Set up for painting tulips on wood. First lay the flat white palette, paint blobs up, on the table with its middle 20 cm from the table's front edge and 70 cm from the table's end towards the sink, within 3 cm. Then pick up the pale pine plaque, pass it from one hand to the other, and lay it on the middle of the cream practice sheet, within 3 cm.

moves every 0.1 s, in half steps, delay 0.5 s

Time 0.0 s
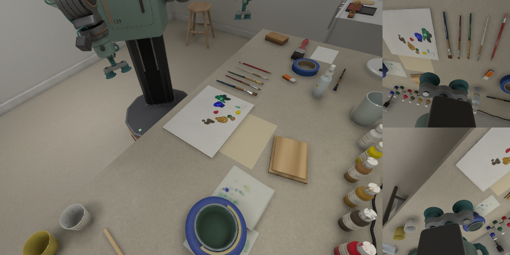C551 R437578370517598491593487535040e368512412 L540574441495595470583521552040e487474474

hold
L502504490501502498500e498506482
L506514474500504496500e495516453
L510524452500506489500e494526433
L513534432499510480500e491532430
L514540424495512474500e487534433
L514540424490514470500e487532444
L514534430487514467500e488526454
L514532437485514466500e485528456
L513532439483516466500e485534451
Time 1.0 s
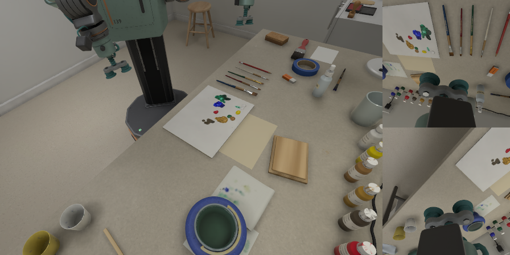C551 R437578370517598491593487535040e368512412 L541579432501595470587514547040e485479462

L512532436483516468500e486540447
L514534430484518468500
L517538423488520470500
L518544415494524472500e511552449
L518546408498526478500e519554451
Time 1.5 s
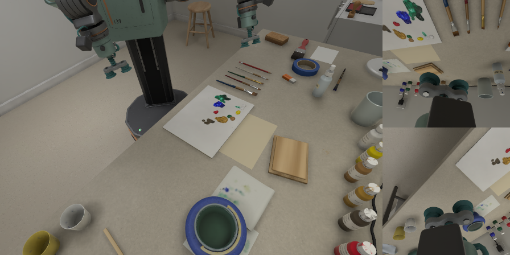C551 R437578370517598491593487536040e368512412 L545589413522588459593493535040e482488448

L520548405506528485500e525558452
L520548403514530492500e533560455
L520548403520530497500e539562459
L522548405524528499500e544566463
L520548405526526499500e558564471
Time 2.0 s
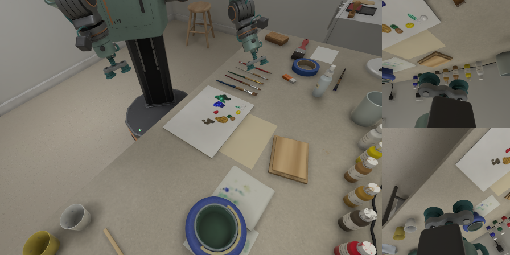C551 R437578370517598491593487536040e368512412 L549600392533578446594472517040e483501434

L518550402527526502500e580562482
L520544409525522501500e580566486
L519540417520518499500e572574487
L514530435513512499500e553568490
L511520455509508499500
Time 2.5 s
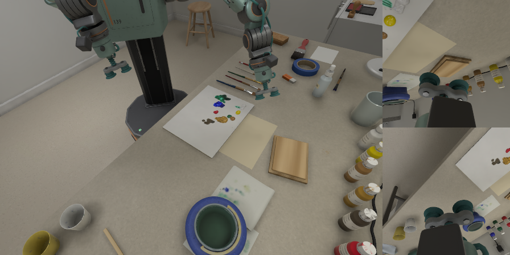C551 R437578370517598491593487536040e368513412 L553612369523585453594469490040e491514425

L507510475
L504502489
hold
L500498500
hold
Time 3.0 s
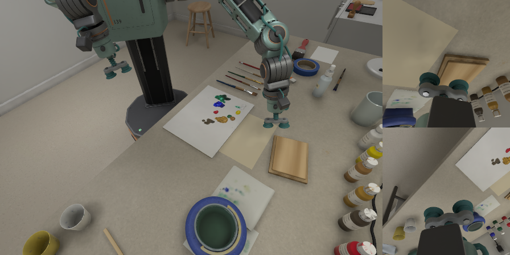C551 R437578370517598491593487536040e368513412 L558623347516593467591473468040e510535421

L497506497504500501500
L497514492507500503460
L498522489512502507500
L499526487518502509500
L499528487520502510500e541580505
L499526491518502509500e536584507
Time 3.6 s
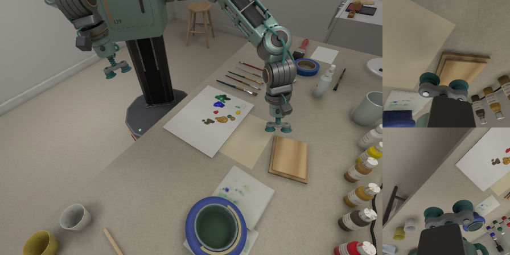C551 R437578370517598491593487536040e368513412 L558623346516593468591473468040e512538421

L501522496514500508500e525580507
L503520499509500504500
L501518496
L501520496502500501500
L501516498
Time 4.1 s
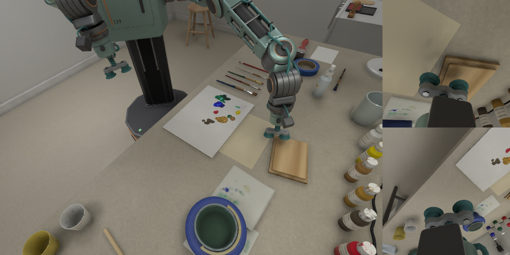C551 R437578370517598491593487536040e368512412 L557630343509598481592484463000e520555421

hold
hold
hold
L499500504e503460497
L498486506498502506500e501420492
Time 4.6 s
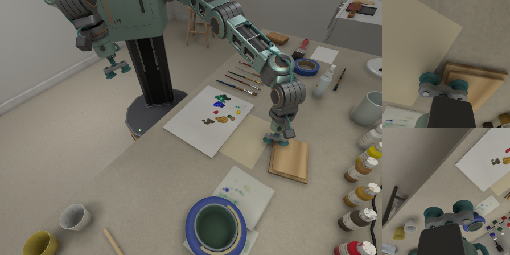C551 R437578371517598491593487536040e368512412 L558634342507599487592489463000e522572423

L495472507491502501500
L495460507482500495500
L495454507475500493500
L498458506471500491500
L499464502473500492500
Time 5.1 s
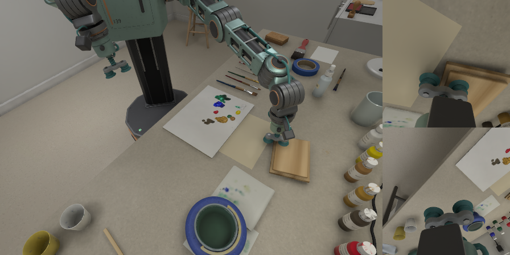C551 R437578371517598491593487536040e368513412 L558634342509599487592487463000e521569422

L500470500476500495500
L501472498483502500500
L502476501489502502500
L502486501
Le496498499
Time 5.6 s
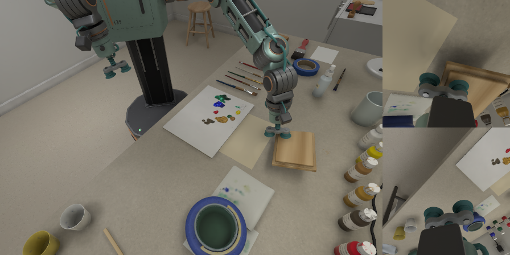C551 R437578371517598491593487535040e368513412 L557625343517594469590472466000e516540422

hold
hold
hold
L480496503503508503500
L458494503504516500500
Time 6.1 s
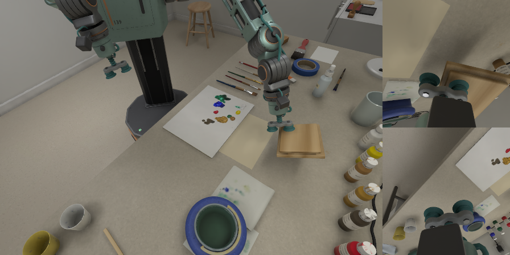C551 R437578370517598491593487536040e368513412 L558618342522586455588463471000e513530423

L438490504504524495500
L428488504505528493500
L425490505505534491500
L427492506504536491500
L431494506500536489500
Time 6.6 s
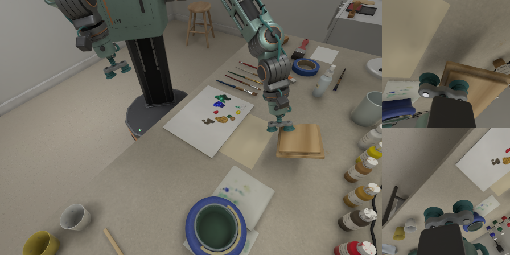C551 R437578370517598491593487536040e368512412 L557619342522587455588462470000e511529423

L434496505498536489500
L437498503499536487500
L440498505499536487500
L442498506499536487500
L443498504497534486500
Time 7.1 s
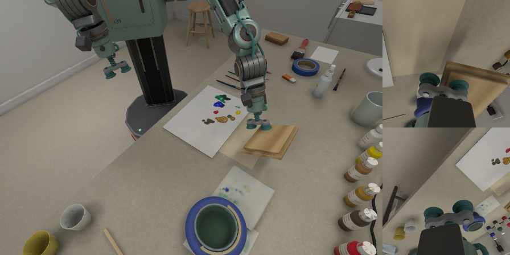C551 R437578370517598491593487535040e368512412 L539616344519585451572454448000e498522422

L445498503498534484500e444500500
L445498504502534484500e445500503
L443494504510534485500e471488508
L445490504517532485500e489478513
L449490504522532487500e499478513
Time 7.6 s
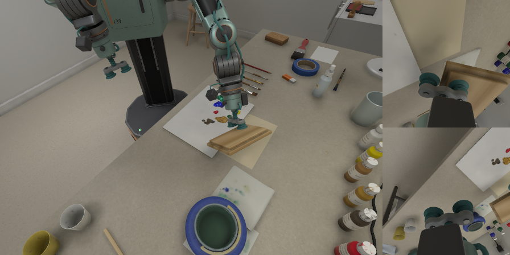C551 R437578370517598491593487536040e368512412 L520616345515579440540440431000e483518423

L451490505525532490500e499480513
L452492503527530491500e505482510
L452496503529528492500e502488507
L454500504531528493500e495500502
L454504504533528493500e488510498
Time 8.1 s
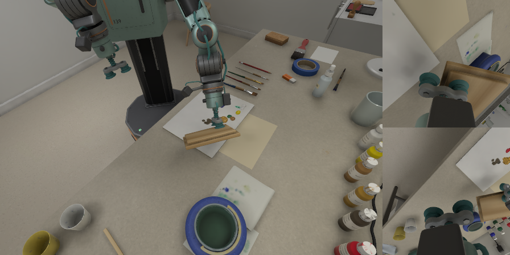C551 R437578370517598491593487535040e368512412 L507614346510578438510437423000e475516424

L454510504532528495500e488516493
L454514504531528497500e489522489
L455520504533528498500e495532485
L456526502535526498500e498540484
L454534502535526498500e501546481
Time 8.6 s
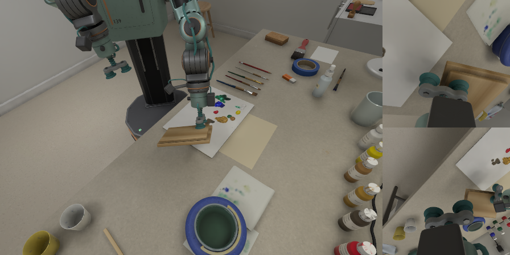C551 R437578370517598491593487536040e368512412 L494613346502588453482454413000e474513426

L454538504532526500500e504554478
L456544502532524500500e506560479
L463548503530522501500e510564480
L473546503524516499500e510558485
L486542503518510498500e507550492
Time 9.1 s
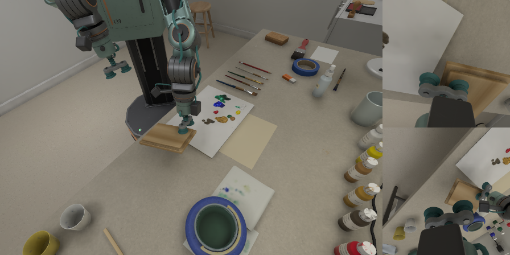C551 R437578370517598491593487536040e368512412 L482618347496597476457477413000e472520422

L493532502e501538496
L497526501501502496530e494524498
L499514502e494510500
Le496508499
hold
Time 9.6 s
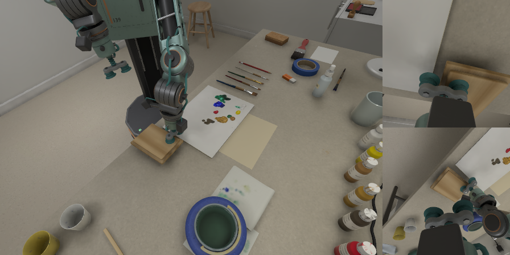C551 R437578370517598491593487536040e368512412 L471630348493600501439497421000e475538415

hold
hold
hold
hold
hold
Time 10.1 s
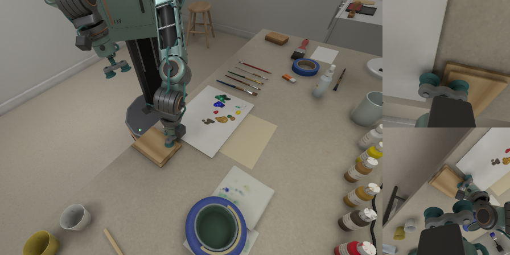C551 R437577371517598491593487536040e368512412 L470635348493600502437497422040e474540415

L502482501
L505464504496500500500
L511448517483500500500
R499500502 L519444535475500499500
R500508500496494500500 L524446548469498497500
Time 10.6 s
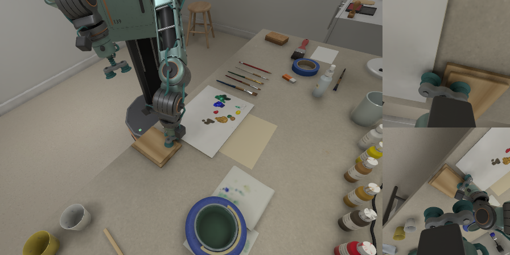C551 R437578370517598491593487536040e368513412 L471635348494600503437499422040e474541415

R503516497494488500500 L527454553465498497500e475402553
R507526494491480501500 L529462554463498496500e500408551
R507532492489474502500 L532468557464498494500e515420549
R507534494486468503500 L535472565466498493500e527430547
R505532493484466502500 L538476575470498495500e544438543
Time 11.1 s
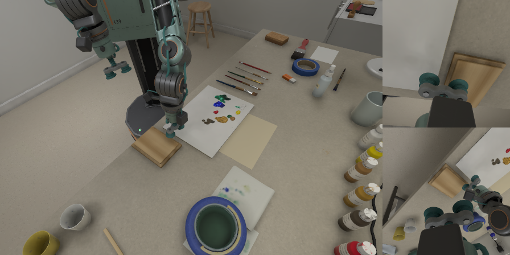C551 R437578370517598491592487537040e368513412 L474623354495599486438486423040e468521422

R505530493484464502500 L540484584483500494500e548450538
R507530494486464503500 L544494592498498493500
R507528494487464506500 L546506591515498495500
R505526493487466506500 L544514586527498497500
R505526493487466506500 L545528584535498498500
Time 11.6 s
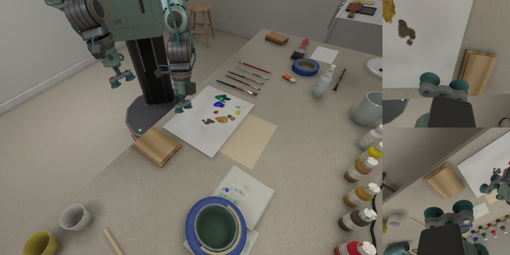C551 R439586368519597485580494560040e368515411 L483614371500589455438465430040e473501435

R505526493489464506500 L544536581537498499500
R505526493491464507500 L538540575528498500500
R505526493490464509500 L533540564519500501500
R506524496488464508500 L524532548511500500500
R504524495490464509500 L517522532506500500500
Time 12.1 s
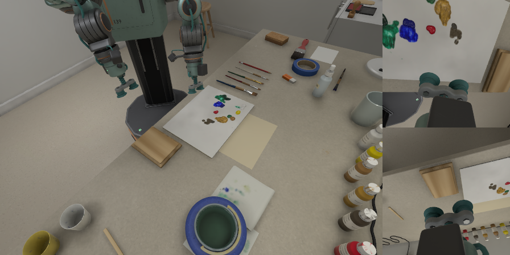C551 R440594367520596479557506582040e369517410 L495616394504594467437477426040e480494440

R504524495492464510500 L509510516
R504524495492464510500 L502504505
R504526495492464510500 L500500500
R505526493492464510500
R505526493494466510500
